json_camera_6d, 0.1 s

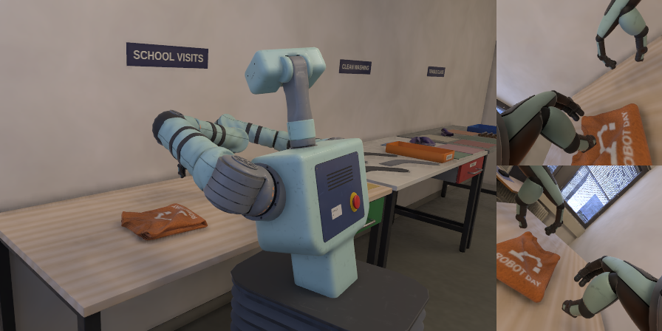R -210 2 1531, -30 95 8, -81 -21 -55, 36, tips 13 15 104, 18 63 105, 4 64 105. L -190 38 1387, -34 90 28, 92 38 -10, 36, tips 12 -15 104, 18 -63 105, 3 -64 105. Base. Camera 1336, 5 -97 -24
{"right": {"position": [-0.210, 0.002, 1.531], "rotation": [0.502, 0.231, -0.834, -0.811, -0.211, -0.546], "gripper": 0.036, "thumb": [0.013, 0.015, 0.104], "index": [0.018, 0.063, 0.105], "middle": [0.004, 0.064, 0.105]}, "left": {"position": [-0.190, 0.038, 1.387], "rotation": [0.196, -0.223, 0.955, 0.919, 0.381, -0.100], "gripper": 0.036, "thumb": [0.012, -0.015, 0.104], "index": [0.018, -0.063, 0.105], "middle": [0.003, -0.064, 0.105]}, "base": [0.000, 0.000, 0.000]}

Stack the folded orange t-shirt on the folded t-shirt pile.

{"right": {"position": [-0.210, 0.002, 1.532], "rotation": [0.502, 0.230, -0.834, -0.811, -0.210, -0.546], "gripper": 0.036, "thumb": [0.013, 0.015, 0.104], "index": [0.018, 0.063, 0.105], "middle": [0.004, 0.063, 0.106]}, "left": {"position": [-0.189, 0.038, 1.388], "rotation": [0.195, -0.222, 0.955, 0.920, 0.380, -0.100], "gripper": 0.037, "thumb": [0.012, -0.015, 0.104], "index": [0.018, -0.064, 0.105], "middle": [0.003, -0.064, 0.105]}, "base": [-0.020, -0.051, 0.080]}
